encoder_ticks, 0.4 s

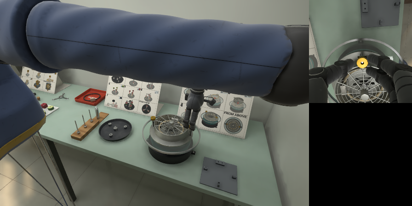R joints 65 84 -78 112 -79 -7 -56, 540 -622 191, 0 1 -100, -99 12 0, 26, tips 0 -25 176, 15 24 178, -15 23 178. Torso joints 925. Base. Camera -156 -699 725, 79 31 -53, 37 -93 0
2790,3006,1161,3320,1148,1971,1407,26,0,-25,176,15,24,178,-15,23,178,925,0,0,2048

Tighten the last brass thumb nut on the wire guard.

2777,3006,1173,3323,1148,1967,888,26,0,-25,176,15,24,178,-15,23,178,925,0,0,2048
